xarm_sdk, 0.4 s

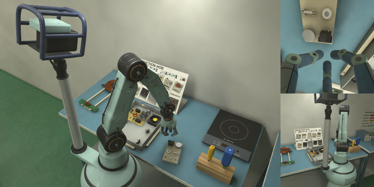R 318 -158 102, 13 -6 -99, 20 98 -3, 16, tips 0 -17 145, 14 8 145, -14 8 145. Base. Camera -524 -570 1201, 62 45 -64, 56 -83 -4
arm.set_servo_cartesian([317.7, -158.1, 102.2, -178.4, 8.2, 168.4])
arm.set_gripper_position(97)
arm.move_thumb(0.0, -17.0, 145.4)
arm.move_index(13.6, 8.0, 145.0)
arm.move_middle(-13.7, 7.7, 145.2)
base.move(0.0, 0.0, 0.0)

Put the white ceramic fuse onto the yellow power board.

arm.set_servo_cartesian([281.4, -211.9, 96.6, -177.2, 3.2, 185.4])
arm.set_gripper_position(129)
arm.move_thumb(0.0, -18.9, 146.4)
arm.move_index(16.4, 9.5, 146.1)
arm.move_middle(-16.4, 9.0, 146.2)
base.move(-0.1, 0.1, 0.0)
